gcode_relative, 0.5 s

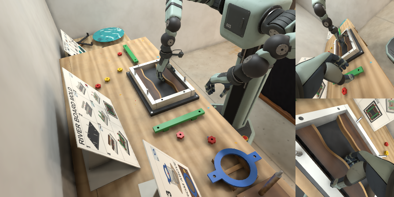R 480 -37 53, -45 -2 -89, 89 7 -45, 64, tips 13 -1 105, 18 76 106, 4 75 105, -11 76 102. L 428 289 168, 0 -1 -100, -35 94 -1, 26, tips 13 -20 105, 18 -58 106, 4 -58 106, -11 -59 102. Base. Camera 856 707 681, -23 -69 -69, -92 38 -7

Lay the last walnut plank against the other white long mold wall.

T1 G91 G1 X-9.0 Y-0.3 Z0.6 A0.0 B0.0 C0.0 S60.1
T1 M100 (thumb) 0.0 2.1 -0.1
T1 M100 (middle) -1.1 0.6 0.0
T2 G91 G1 X0.0 Y0.0 Z0.0 A0.0 B0.0 C0.0 S25.4
